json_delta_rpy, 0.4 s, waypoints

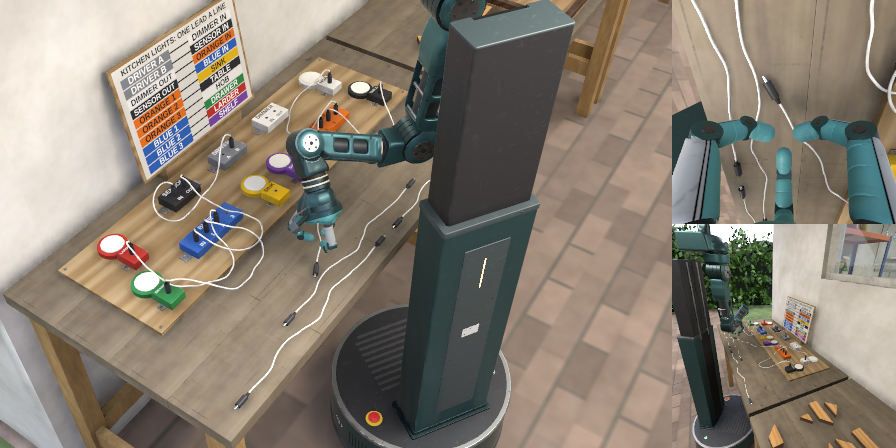R 40 302 56, 0 0 -100, 100 5 0, 24, tips 0 -20 137, 18 10 136, -18 10 136. Base. Camera -1083 772 1346, 64 -29 -71, -41 -91 1

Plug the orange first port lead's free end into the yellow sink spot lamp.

{"arm": {"position": {"x": -7.1, "y": 3.4, "z": -32.5}, "rotation": {"roll": 0.1, "pitch": 0.0, "yaw": 0.1}, "grip": 0.17, "index": {"index_x": 0.1, "index_y": -0.4, "index_z": 0.1}, "middle": {"middle_x": -0.8, "middle_y": 0.5, "middle_z": 0.8}}, "base": {"forward": 0.1, "left": 0.0, "turn_left": 0.0}}
